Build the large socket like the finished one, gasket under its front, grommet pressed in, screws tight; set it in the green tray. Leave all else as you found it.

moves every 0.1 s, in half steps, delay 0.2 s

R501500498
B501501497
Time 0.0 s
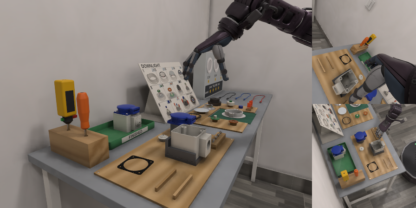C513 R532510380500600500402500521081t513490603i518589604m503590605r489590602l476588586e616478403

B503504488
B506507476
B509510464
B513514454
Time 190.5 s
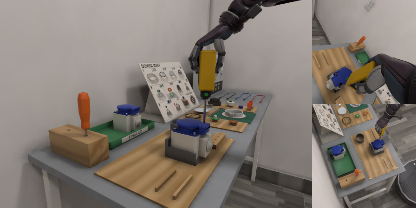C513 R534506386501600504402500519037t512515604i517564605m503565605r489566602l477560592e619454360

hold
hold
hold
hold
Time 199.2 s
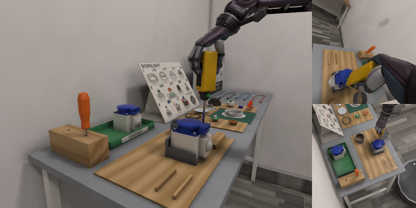C513 R535506386499600504402500480038t515514604i517563605m502565606r488564602l477560592e618464366

hold
R497494497500504500500t505521495m500493498r501498500
R497492497500516500500t503521495
R497492497500518500500
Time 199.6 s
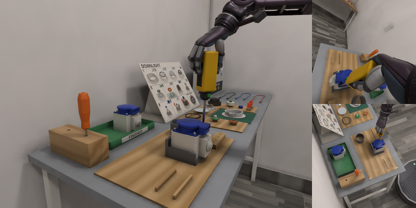C513 R535506386499600504404500473037t518514604i517564605m502565605r488563602l477560592e617465367

R499490497t503521495
R499488497
R499486497
R500486496
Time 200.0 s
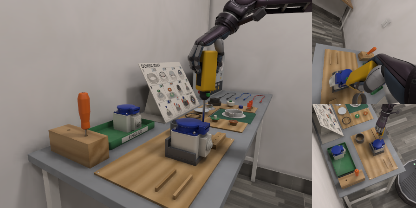C513 R534505386500600504402500480038t515514604i517564605m502565606r488564602l477560592e618464366

R500486496
Rt504521495
hold
hold
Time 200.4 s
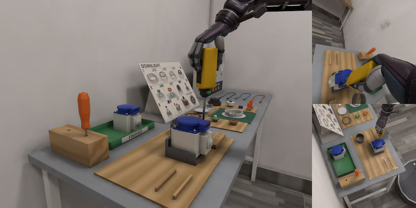C513 R535504386500600504402500480038t514514604i517564605m502565606r488564602l477560592e618463366

Rt503521495m501492498
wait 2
R501502498
R501508498
R499512497t502521495r502496499
R499510497
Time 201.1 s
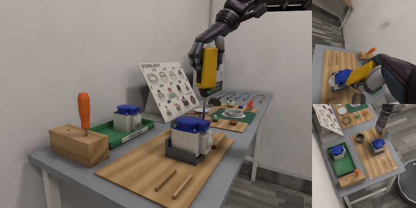C513 R535505386499600505402500480038t514514604i517564605m503566606r488565602l477560592e618464365

R499506497500502500500
R499506497
hold
hold
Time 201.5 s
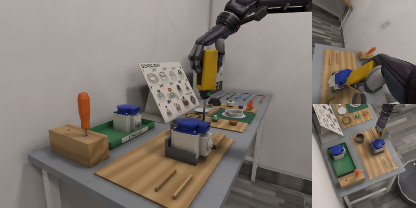C513 R535505386499600505402500481038t513514604i517564605m503565605r489565602l477560592e618464365

R498502499498502499500
R498502499498506499500
R496500499500510500500t501521495r501497500
R497498497500514500500
R497498497500518500500
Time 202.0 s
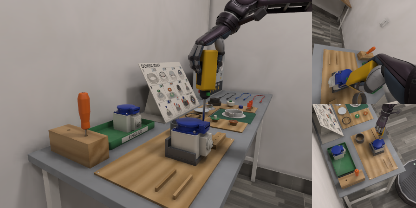C513 R535505386499600504401500484038t512514604i517563605m503566606r489565602l477560592e618463365

R499496497500518500500
R499496497500506500500
R499496497500490500500t507521496i499490498m499491498
R501496498500482500500
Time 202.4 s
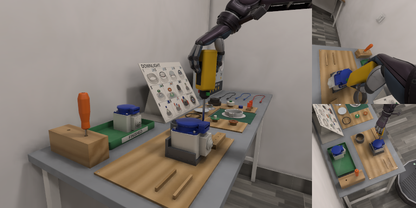C513 R534505386499600504400500492038t509514604i517563605m504566606r489567602l477560592e619461364

R501496498500478500500
R501496498500478500500
R499494497500482500500
R499494497500496500500
